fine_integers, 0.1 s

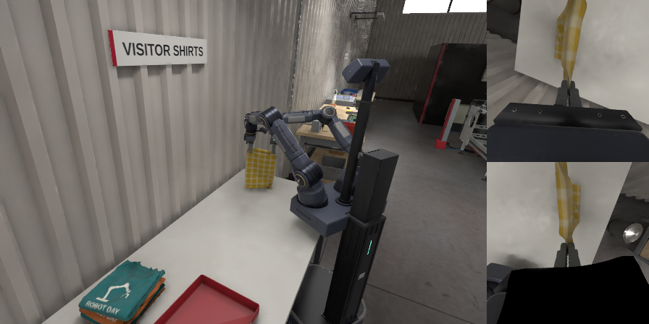R 481 102 300, 8 -6 -99, 75 -65 10, 3. L 579 215 289, 8 -8 -99, -75 65 -11, 3. Base. Camera -775 1093 889, 79 -48 -39, -51 -86 4
48070,10192,29991,27741,12650,690,339,57934,21526,28857,-12916,28150,-1571,290,0,0,0

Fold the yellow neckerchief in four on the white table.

46817,11273,28612,27751,12660,672,564,56707,22576,27508,-12929,28148,-1575,250,-1,-3,-2
